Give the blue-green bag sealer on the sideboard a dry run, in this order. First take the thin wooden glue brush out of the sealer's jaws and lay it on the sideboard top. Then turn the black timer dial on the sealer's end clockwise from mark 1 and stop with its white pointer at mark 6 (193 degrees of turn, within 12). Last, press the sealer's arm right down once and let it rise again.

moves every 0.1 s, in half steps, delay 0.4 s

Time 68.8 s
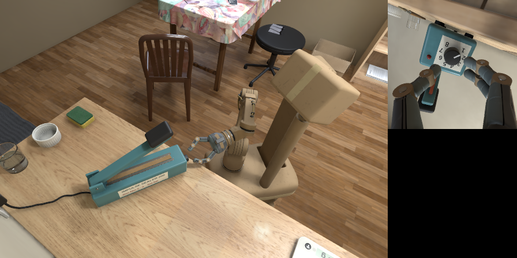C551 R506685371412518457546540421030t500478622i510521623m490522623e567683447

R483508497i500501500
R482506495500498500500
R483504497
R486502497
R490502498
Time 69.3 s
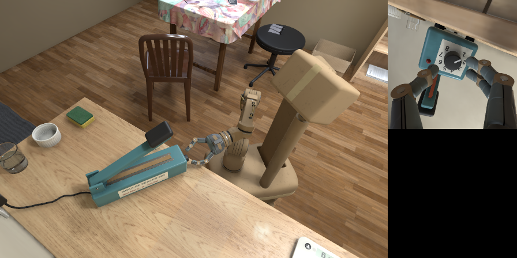C551 R504687371411518457546540421035t500475622i510524623m490525623e569683446

R493502498
hold
hold
hold
Rt500505500i500495500m500495500
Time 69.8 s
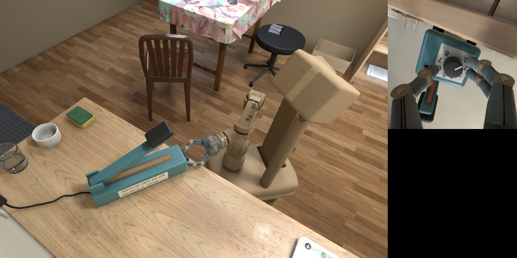C551 R500687369412518456547540421036t500475622i510525623m490525623e573682442

hold
Rt500505500i500495500m500495500
Rt500505500i500495500m500495500
Rt500505500i500495500m500495500
Rt500505500i500495500m500495500
Rt500499500i500495500m500495500
Rt500499500i500497500m500499500
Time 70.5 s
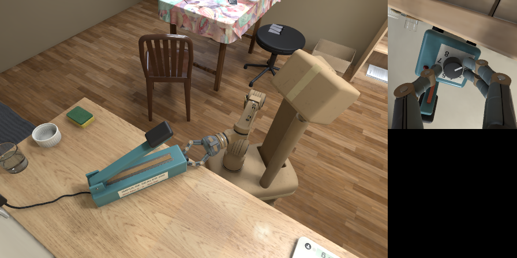C551 R500687369412518456547540421026t500480622i510520623m490520623e573681442

Rt500510497i500493498m500493498
Rt500519492i500488495m500487495
Rt500525488i500483492m500482492
Ri500483492
R499500501490502495500i500483493m500482493
R499500501475506488500t500523489m500482493
R499500501454510477500i500483493
R499500501434512468500
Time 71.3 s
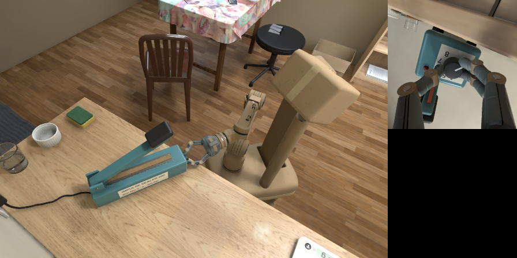C551 R500687369412518456547540421017t500484622i510514623m490515623e573681442

R499500501422514464500
R499498501419516461500
R497498503418516459500
R497498503418516459500
R497500503419518461500
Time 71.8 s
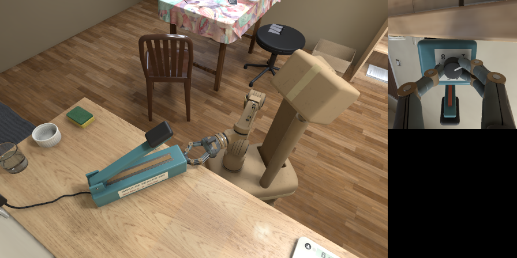C551 R500687369412517456544496410016t500484622i510514623m490515623e573681442

R496500504419518461500
R496500504418518459500t500525487i500485494m500483493
R496500504418518459500
R496500504418518459500
R496500504419518458500
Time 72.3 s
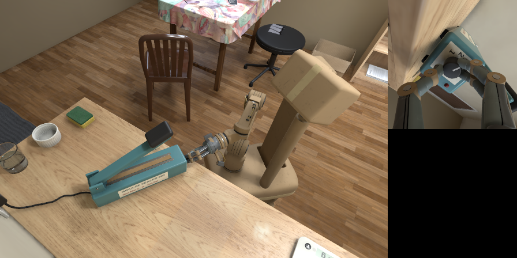C551 R501687369412517456516422439017t500483622i510513622m490515623e574682442

R496500504419516458500
R496502504419516458500
R496502504419518458500
R494502503419518458500
R494502503421516459500i500485495m500485494
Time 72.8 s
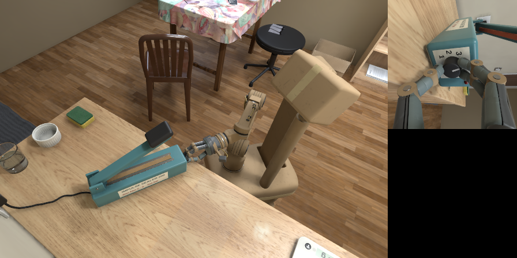C551 R501687369412517455476404512017t500482623i510513622m490514623e574682442

R496502504421516459500
R497502503428516464500
R496500501443512471500
R494500503465506481500
R496500504486504491500
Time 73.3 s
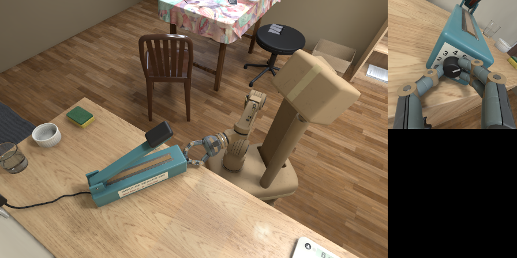C551 R500687369412517456453454576017t500483622i510514622m490514623e574682442

hold
Ri500484493m500483492
hold
Rt500512495i500492497m500491497
Rt500501500i500500501m500500501
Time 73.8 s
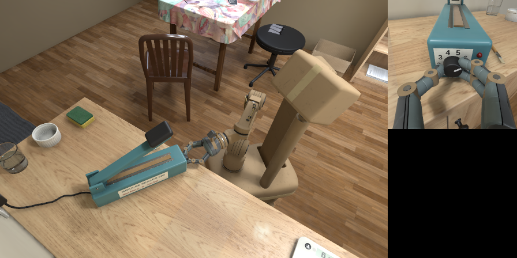C551 R500687369412517456455493589016t500484622i510514623m490515623e573682442

Rt500499500i500501500m500501500
Rt500499500i500502500m500502500
Rt500499500i500503500m500502500
Rt500499500i500504500m500503500
Rt500496499i500506500m500506499
Rt500495499
Rt500495500m500504500
Rt500499500
hold
R503500503
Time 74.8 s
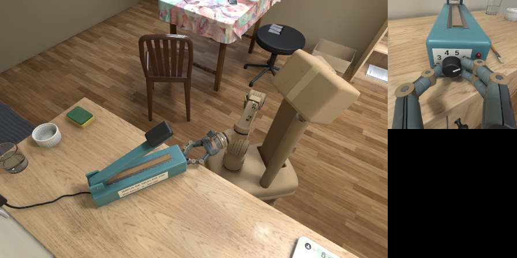C551 R500687369412517456455493589025t500479622i510518623m490518623e573681442

R508500506
R514498509
R515496510
R515498510
R514500509499500499500
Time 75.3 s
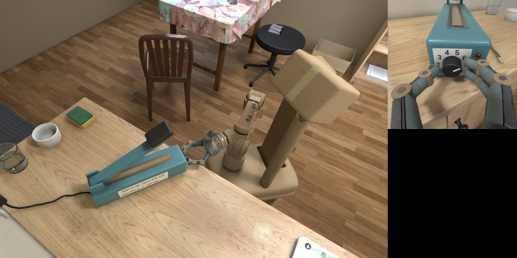C551 R501687369412517457455493589032t500476622i510522623m490522623e573682443

R508500506
R504500504
R500500503
hold
hold
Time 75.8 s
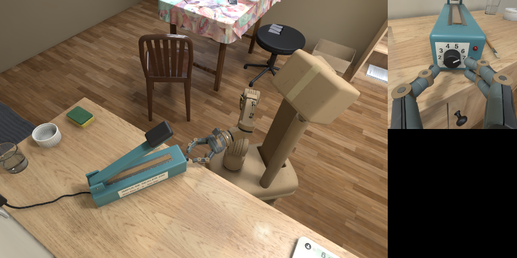C551 R505687372412517456455493589031t500476622i510522623m490522623e569684448

hold
R499494501
R499486501e500486500
R497478500e503474500
R497470503e503468500
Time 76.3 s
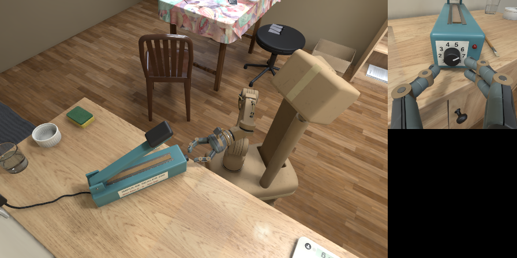C551 R506687372412517456455493589031t500476622i510522623m490522623e568684449

R497464503e501464501
R499456501e500460500
R497450500e499458499
R497452500e500460500
R499460501e500462500
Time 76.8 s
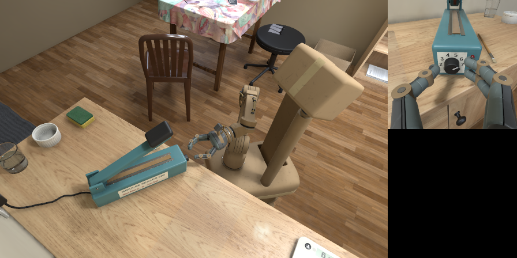C551 R506681372412517456455493589031t500476622i510522623m490522623e568680448

R497464503e501462501
R497464503e501460501
R499460501e500460500
R499462501e500462500
R497460503e500462500
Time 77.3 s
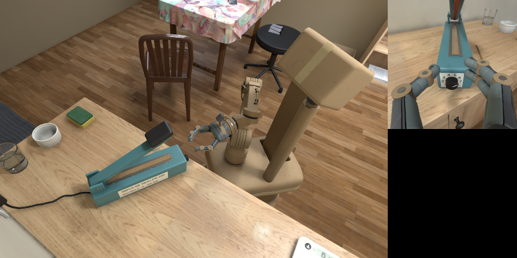C551 R506668372412517456455493589031t500476622i510522623m490522623e567669448

R497460503e500460500
R497460500e500458500
R497462500e500460500
R497464503e501462501
R497460503e501462501
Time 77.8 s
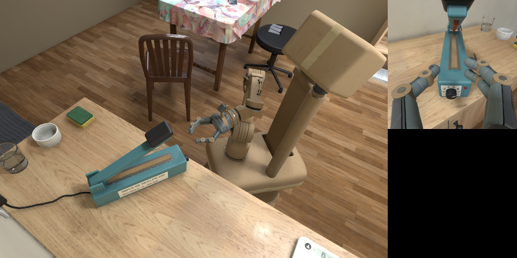C551 R506657372412517456455493589031t500476622i510522623m490522623e568658448

R499462501e500460500
R497462500e500460500
R496460501e500460500
R497460503e500460500
R499458501e499460501
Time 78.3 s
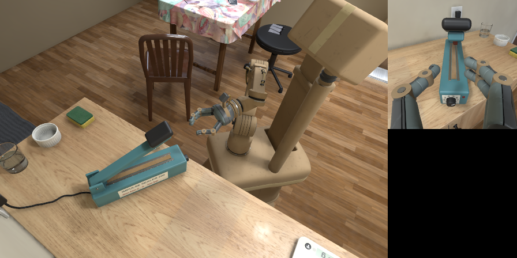C551 R506646372412517456455493589031t500476622i510522623m490522623e568647448

R499462501e500460500
R497462503e501460501
R497460503e501460501
R496460501e500460500
R496464501e500460500
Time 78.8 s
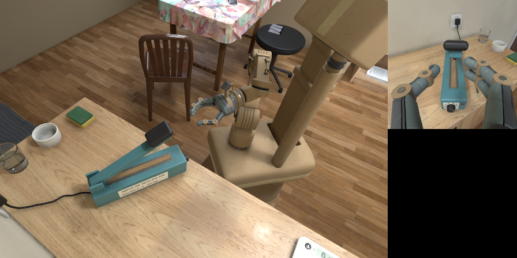C551 R506635372412517456455493589031t500476622i510522623m490522623e567635448

R499470501e500460503
R499476501e500468503
R496486501e501482501
R496494501
hold
